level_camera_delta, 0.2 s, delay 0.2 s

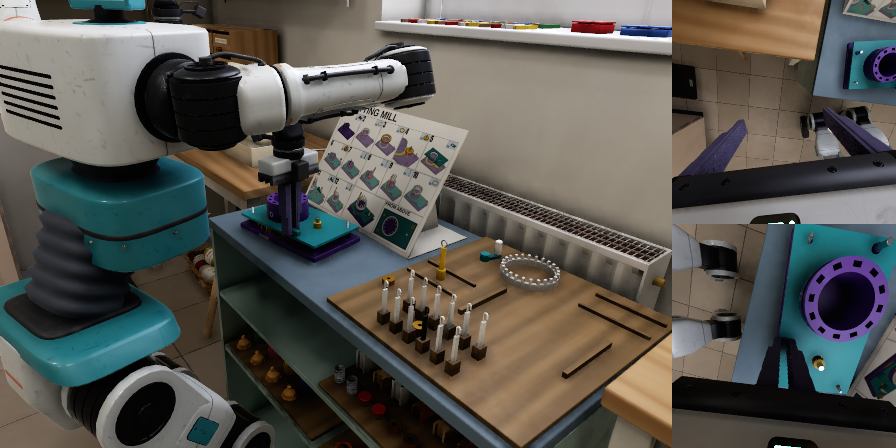R -94 463 1004, 0 100 0, 69 0 72, 11. L -388 229 1255, 0 100 0, 79 0 -61, 128. Base. Camera 1236, 1 41 91, 100 -1 0

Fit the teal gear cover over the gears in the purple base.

R500500500500500500516 L500500500 B500500500
